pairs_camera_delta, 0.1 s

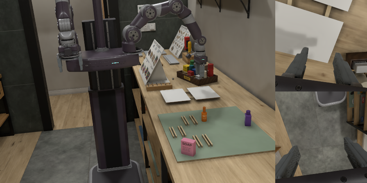R -347 -120 1533, 6 94 34, 99 -10 10, 94. L 409 -118 1928, 6 94 35, -20 -33 92, 54. Base. Camera 705, -7 -94 -34

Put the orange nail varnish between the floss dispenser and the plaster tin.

R: position x=+0 y=+0 z=+0 rotation rx=+0.1 ry=+0.0 rz=-0.1 | L: position x=-9 y=+17 z=-54 rotation rx=+0.0 ry=+6.2 rz=+2.4 | base forward=+0 left=+0 turn_left=+0.0
